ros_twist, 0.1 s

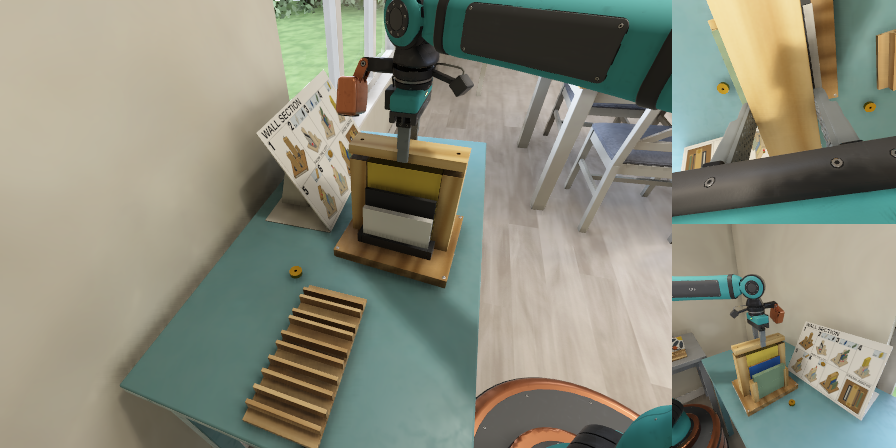R 532 -285 254, 0 0 -100, -1 100 0, 55. Camera 396 282 581, 36 -65 -67, -90 -42 -7

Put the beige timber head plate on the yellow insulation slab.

twist: {linear: {x: 0.001, y: 0.002, z: -0.026}, angular: {x: 0.00, y: 0.00, z: 0.00}}
gripper: {position: 0.040}
